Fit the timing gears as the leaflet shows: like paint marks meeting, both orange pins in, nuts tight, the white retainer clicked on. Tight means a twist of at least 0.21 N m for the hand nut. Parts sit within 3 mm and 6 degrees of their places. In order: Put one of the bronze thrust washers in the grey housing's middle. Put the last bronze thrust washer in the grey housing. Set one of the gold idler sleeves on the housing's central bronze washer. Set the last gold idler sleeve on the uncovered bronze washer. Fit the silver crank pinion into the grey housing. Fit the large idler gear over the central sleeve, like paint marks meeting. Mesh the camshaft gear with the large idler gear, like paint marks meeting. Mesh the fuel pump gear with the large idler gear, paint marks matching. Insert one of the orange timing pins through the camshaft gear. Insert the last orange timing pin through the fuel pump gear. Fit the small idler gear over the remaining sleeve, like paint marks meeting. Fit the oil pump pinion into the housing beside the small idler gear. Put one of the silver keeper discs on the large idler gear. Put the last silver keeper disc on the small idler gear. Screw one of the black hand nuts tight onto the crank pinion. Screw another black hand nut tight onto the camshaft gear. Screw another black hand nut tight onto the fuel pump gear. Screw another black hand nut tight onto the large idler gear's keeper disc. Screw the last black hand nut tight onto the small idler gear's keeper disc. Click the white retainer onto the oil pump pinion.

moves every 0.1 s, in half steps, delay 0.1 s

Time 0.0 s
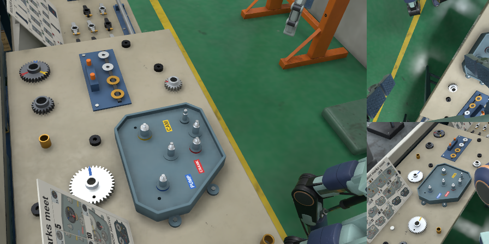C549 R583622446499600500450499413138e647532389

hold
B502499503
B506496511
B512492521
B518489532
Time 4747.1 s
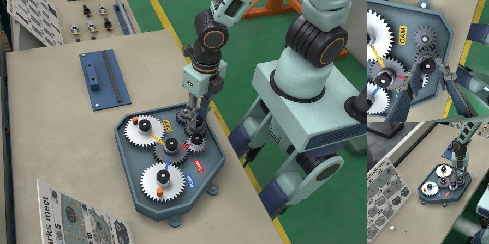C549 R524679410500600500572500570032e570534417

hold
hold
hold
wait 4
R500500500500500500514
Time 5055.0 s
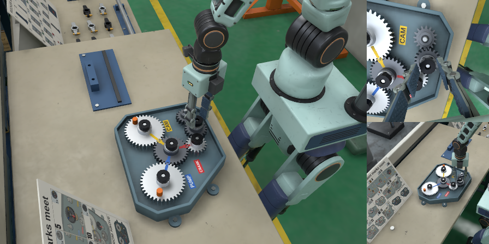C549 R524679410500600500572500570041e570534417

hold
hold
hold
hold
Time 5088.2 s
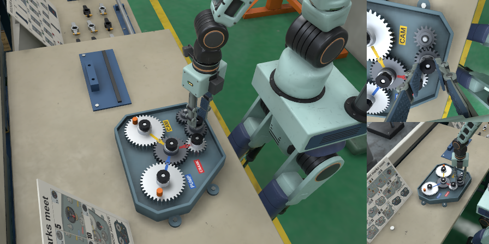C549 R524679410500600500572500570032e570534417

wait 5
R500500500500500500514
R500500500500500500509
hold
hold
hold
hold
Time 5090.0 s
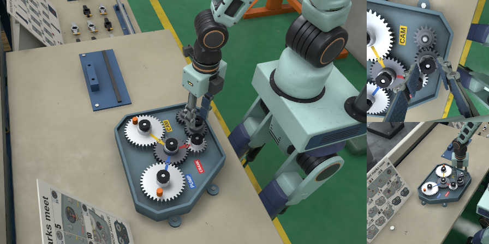C549 R524679410500600500572500570038e570534417

hold
hold
hold
hold
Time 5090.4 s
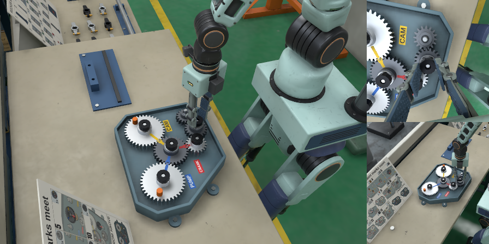C549 R524679410500600500572500570031e570534417

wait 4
R500500500500500500515
R500500500500500500509
hold
hold
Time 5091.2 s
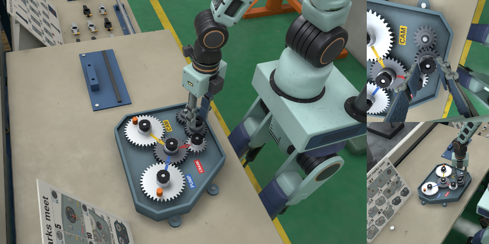C549 R524679410500600500572500570041e570534417

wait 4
R500500500500500500478
hold
hold
hold
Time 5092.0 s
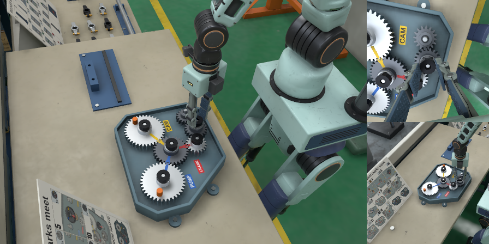C549 R524679410500600500572500570032e570534417

hold
hold
hold
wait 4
R500500500500500500515
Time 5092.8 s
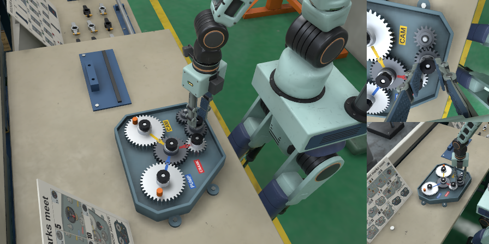C549 R524679410500600500572500570031e570534417

R500500500500500500509
hold
hold
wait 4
R500500500500500500478
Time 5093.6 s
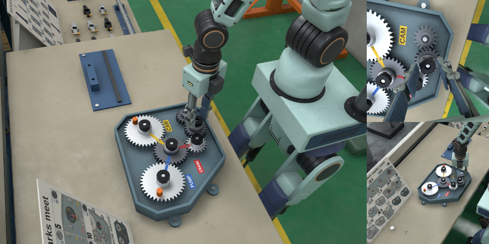C549 R524679410500600500572500570041e570534417

hold
hold
hold
hold
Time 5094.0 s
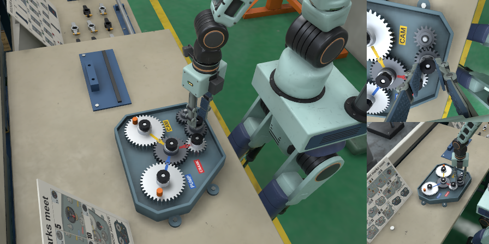C549 R524679410500600500572500570032e570534417

hold
hold
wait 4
R500500500500500500515
R500500500500500500509
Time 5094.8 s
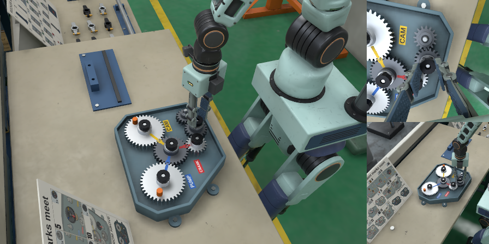C549 R524679410500600500572500570031e570534417

hold
hold
hold
hold
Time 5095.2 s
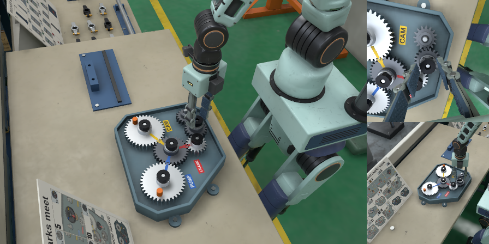C549 R524679410500600500572500570040e570534417

hold
hold
R500500500500500500478
hold
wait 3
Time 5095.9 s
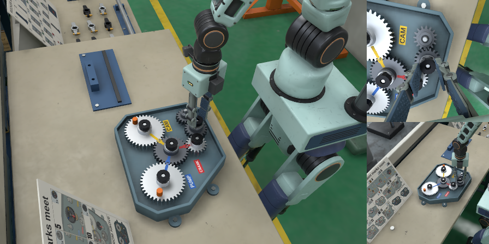C549 R524679410500600500572500570032e570534417

hold
hold
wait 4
R500500500500500500515
R500500500500500500509
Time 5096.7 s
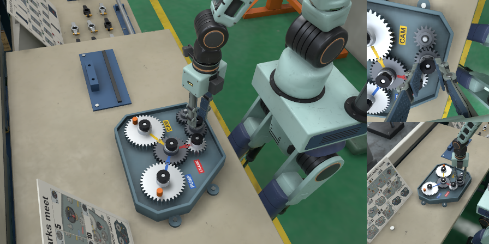C549 R524679410500600500572500570031e570534417

hold
hold
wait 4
R500500500500500500478
hold
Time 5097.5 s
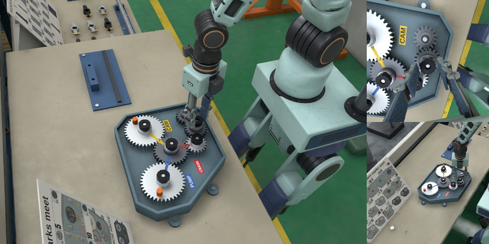C549 R524679410500600500572500570040e570534417

hold
hold
hold
hold
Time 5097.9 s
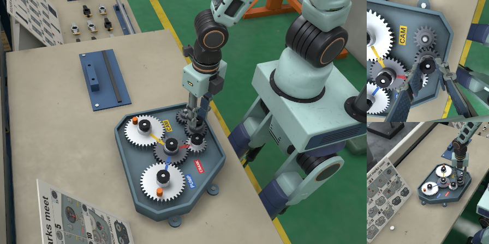C549 R524679410500600500572500570032e570534417

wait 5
R500500500500500500515
R500500500500500500509
hold
hold
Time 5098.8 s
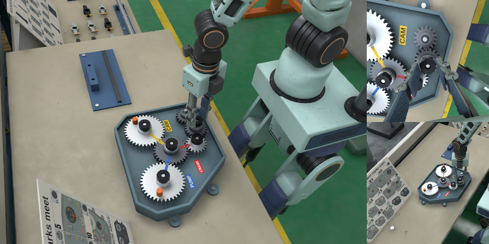C549 R524679410500600500572500570041e570534417

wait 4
R500500500500500500478
hold
hold
hold
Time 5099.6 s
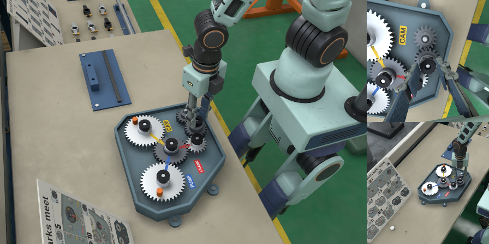C549 R524679410500600500572500570033e570534417

hold
hold
hold
hold
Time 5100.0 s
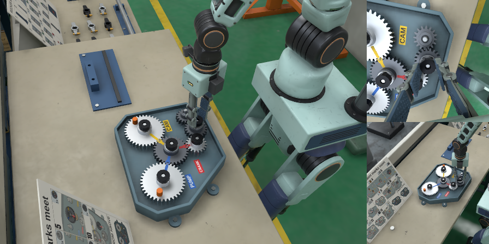C549 R524679410500600500572500570031e570534417

hold
hold
hold
R500500500500500500514
R500500500500500500509
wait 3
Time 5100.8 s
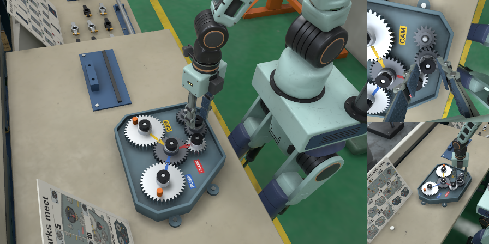C549 R524679410500600500572500570040e570534417

hold
hold
hold
R500500500500500500478
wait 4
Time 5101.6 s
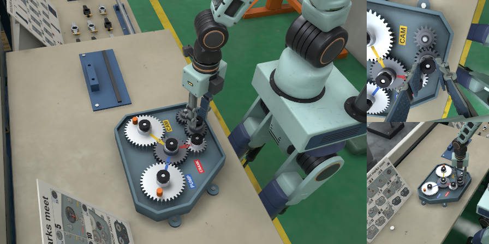C549 R524679410500600500572500570032e570534417

hold
hold
hold
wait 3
R500500500500500500514
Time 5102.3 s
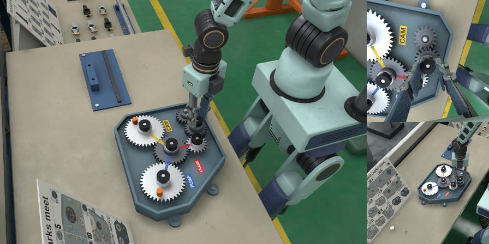C549 R524679410500600500572500570031e570534417

R500500500500500500509
hold
hold
hold
hold
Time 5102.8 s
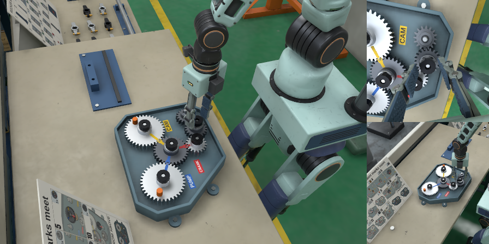C549 R524679410500600500572500570045e570534417

R500500500500500500505
hold
hold
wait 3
R500500500500500500478
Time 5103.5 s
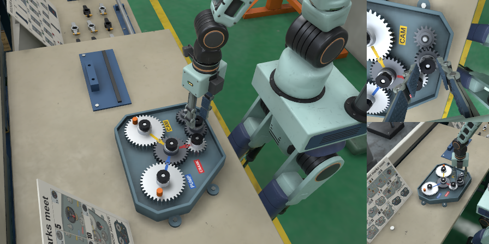C549 R524679410500600500572500570040e570534417

hold
hold
hold
hold
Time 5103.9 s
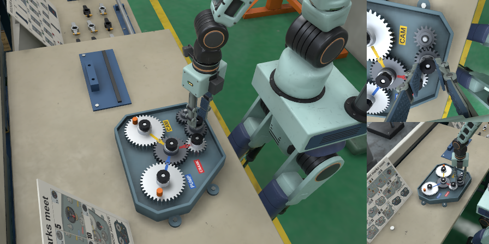C549 R524679410500600500572500570032e570534417

hold
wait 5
R500500500500500500515
R500500500500500500509
hold
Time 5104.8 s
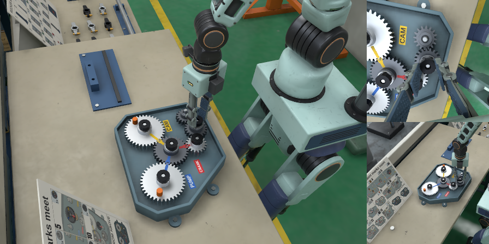C549 R524679410500600500572500570033e570534417

hold
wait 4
R500500500500500500478
hold
hold
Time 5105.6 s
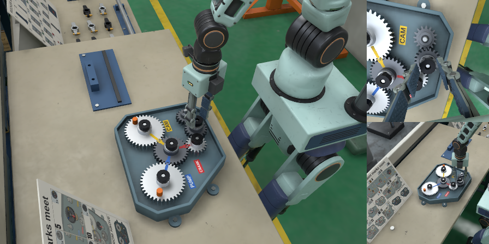C549 R524679410500600500572500570038e570534417

hold
hold
hold
hold
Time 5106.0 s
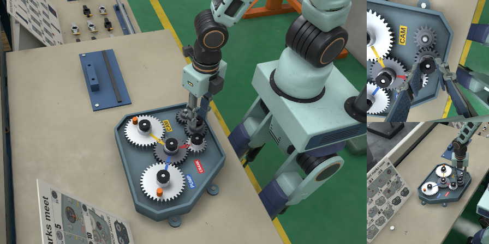C549 R524679410500600500572500570031e570534417

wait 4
R500500500500500500515
R500500500500500500509
hold
hold
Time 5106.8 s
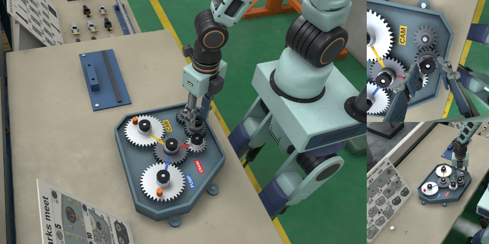C549 R524679410500600500572500570040e570534417

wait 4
R500500500500500500478
hold
hold
hold
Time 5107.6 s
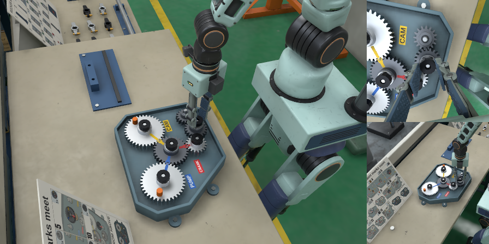C549 R524679410500600500572500570032e570534417

hold
hold
hold
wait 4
R500500500500500500514
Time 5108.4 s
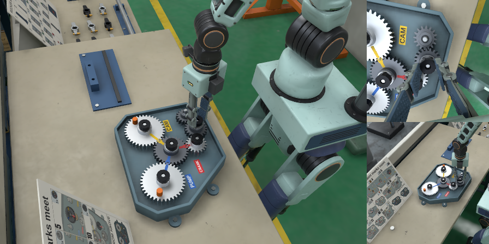C549 R524679410500600500572500570031e570534417

R500500500500500500509
hold
hold
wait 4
R500500500500500500478
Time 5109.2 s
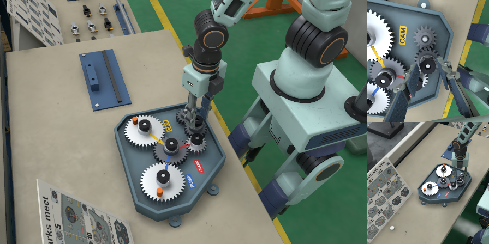C549 R524679410500600500572500570041e570534417

hold
hold
hold
hold
